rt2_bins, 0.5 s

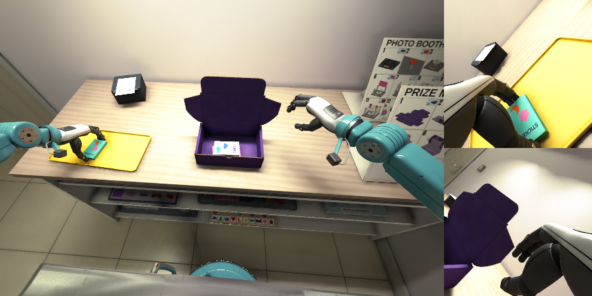R 573 -186 160, 50 36 -79, 64 46 62, 40, tips 15 19 125, 21 74 126, 4 74 125. L 504 505 18, 1 1 -100, -99 16 -1, 77, tips 15 -2 124, 21 -93 125, 4 -94 125. Base. Head 5 54. Camera 152 5 564, 58 5 -81, 8 -100 0

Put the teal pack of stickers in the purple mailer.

0 128 128 128 128 128 128 150 128 128 128 128 128 128 128 128 128 128 128 134 128 128 128 95 128 120 128 128 134 128 128 131 128 128 128 128 128 128
